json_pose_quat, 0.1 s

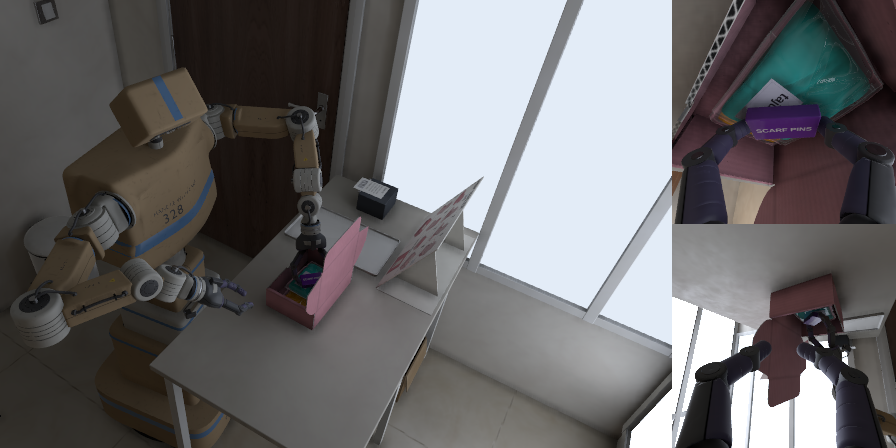R 399 -201 195, 51 60 -62, -76 65 1, 26, tips 0 -21 146, 0 21 146. L 488 61 59, 24 -35 -91, 82 58 0, 65, tips 0 41 146, 0 -41 146. Base. Camera 844 -1014 1297, -20 72 -66, 93 35 10
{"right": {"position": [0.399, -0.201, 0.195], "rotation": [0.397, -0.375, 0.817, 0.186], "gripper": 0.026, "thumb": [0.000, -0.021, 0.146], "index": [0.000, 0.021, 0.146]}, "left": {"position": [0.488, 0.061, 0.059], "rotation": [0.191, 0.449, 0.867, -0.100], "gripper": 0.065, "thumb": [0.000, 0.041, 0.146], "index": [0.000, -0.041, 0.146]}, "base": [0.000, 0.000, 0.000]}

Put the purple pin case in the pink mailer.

{"right": {"index": [0.000, 0.022, 0.146]}, "left": {"position": [0.489, 0.061, 0.057], "rotation": [0.192, 0.449, 0.867, -0.100], "gripper": 0.050, "thumb": [0.000, 0.028, 0.144], "index": [0.000, -0.023, 0.144]}}
